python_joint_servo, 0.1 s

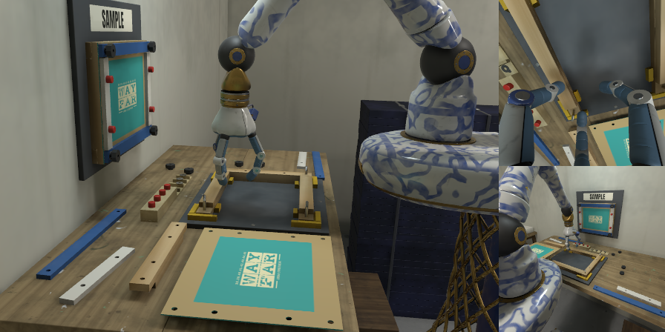R joints -23 39 -9 105 6 36 -120, 507 120 87, 2 -3 -100, -65 76 -4, 60, tips 0 -38 147, 33 19 147, -33 19 147. Torso joints 575. Base. Camera 360 1117 384, 11 -96 -27, -99 -12 3
arm.servo_j([-0.409, 0.676, -0.164, 1.835, 0.113, 0.630, -2.088])
arm.gripper.move(0.060)
arm.move_thumb(0.000, -0.038, 0.147)
arm.move_index(0.033, 0.019, 0.147)
arm.move_middle(-0.033, 0.019, 0.147)
torso.move(0.575)
base.move(0.000, 0.000, 0.000)

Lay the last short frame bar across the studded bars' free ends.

arm.servo_j([-0.458, 0.733, -0.118, 1.709, 0.086, 0.695, -2.158])
arm.move_index(0.033, 0.018, 0.147)
arm.move_middle(-0.032, 0.019, 0.146)
